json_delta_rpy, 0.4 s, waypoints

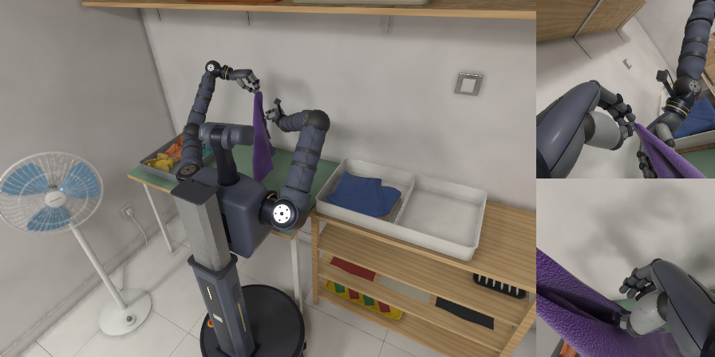R 585 198 1130, 1 95 -31, 100 -2 0, 31, tips 15 24 124, 21 70 126, 4 70 126, -12 70 122, -27 73 109. L 545 211 1271, 17 -56 -81, -24 77 -59, 0, tips 15 -42 122, 23 -56 125, 6 -50 123, -10 -43 56, -22 -42 51. Base. Camera -640 -687 1880, 64 48 -60, 54 -84 -9

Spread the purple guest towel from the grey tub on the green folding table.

{"right": {"position": {"x": 2.3, "y": 0.7, "z": -11.2}, "grip": 0.19, "thumb": {"thumb_x": 1.0, "thumb_y": 11.4, "thumb_z": -2.0}, "index": {"index_x": 0.0, "index_y": -6.3, "index_z": -1.0}, "middle": {"middle_x": 0.0, "middle_y": -3.4, "middle_z": -1.0}, "ring": {"ring_x": 0.0, "ring_y": -7.0, "ring_z": 0.0}, "little": {"little_x": 0.0, "little_y": -7.0, "little_z": 0.0}}, "left": {"position": {"x": -0.1, "y": -0.1, "z": 0.2}, "thumb": {"thumb_x": 0.9, "thumb_y": -5.7, "thumb_z": -1.9}, "index": {"index_x": -0.9, "index_y": 5.0, "index_z": -1.9}, "middle": {"middle_x": 0.0, "middle_y": 1.0, "middle_z": -0.5}, "ring": {"ring_x": -0.1, "ring_y": 0.2, "ring_z": 0.0}, "little": {"little_x": 0.6, "little_y": 0.0, "little_z": 0.2}}}
